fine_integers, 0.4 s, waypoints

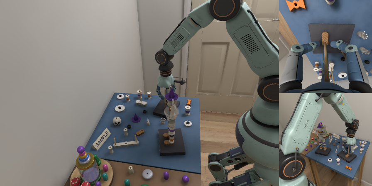R 409 -114 867, -5 4 -100, 69 73 0, 33, tips 0 -26 147, 22 12 147, -20 11 147. Base. Camera 303 760 1549, 23 -78 -59, -97 -23 -8
40904,-11373,86704,-11384,-28637,-307,3326,0,-2645,14666,2156,1200,14705,-1977,1130,14665,0,0,0

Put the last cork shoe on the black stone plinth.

40899,-11374,87152,-11384,-28635,-305,3536,0,-2583,14662,2266,1262,14693,-2266,1311,14672,-6,21,-1
